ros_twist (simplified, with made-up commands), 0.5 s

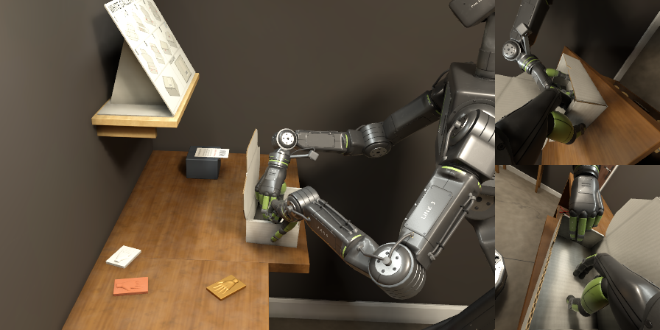R 512 -23 817, -6 1 -100, 16 99 0, 40, tips 15 20 124, 23 75 125, 6 76 124, -10 40 61, -21 40 54. L 477 114 831, 45 -1 -89, -15 99 -8, 7, tips 15 -35 124, 23 -56 124, 6 -57 124, -11 -44 55, -22 -42 50. Base. Camera 205 1295 1593, 26 -87 -42, -95 -30 3

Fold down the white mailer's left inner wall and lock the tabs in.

right_twist: {linear: {x: 0.000, y: 0.000, z: 0.000}, angular: {x: 0.00, y: 0.00, z: 0.00}}
right_gripper: {position: 0.047}
right_thumb: {thumb_x: -0.001, thumb_y: -0.007, thumb_z: 0.001}
right_index: {index_x: 0.002, index_y: 0.005, index_z: 0.000}
right_middle: {middle_x: 0.000, middle_y: 0.003, middle_z: 0.000}
right_ring: {ring_x: 0.000, ring_y: 0.002, ring_z: 0.005}
right_little: {little_x: -0.001, little_y: 0.000, little_z: 0.004}
left_twist: {linear: {x: 0.000, y: 0.000, z: -0.009}, angular: {x: 0.00, y: 0.00, z: 0.00}}
left_gripper: {position: 0.000}
left_thumb: {thumb_x: 0.004, thumb_y: 0.003, thumb_z: 0.001}
left_index: {index_x: 0.000, index_y: 0.000, index_z: 0.000}
left_middle: {middle_x: 0.001, middle_y: -0.002, middle_z: 0.001}
left_ring: {ring_x: 0.000, ring_y: 0.000, ring_z: 0.000}
left_little: {little_x: 0.000, little_y: 0.000, little_z: 0.000}
cmd_vel: {linear: {x: 0.000, y: 0.000}, angular: {z: 0.000}}
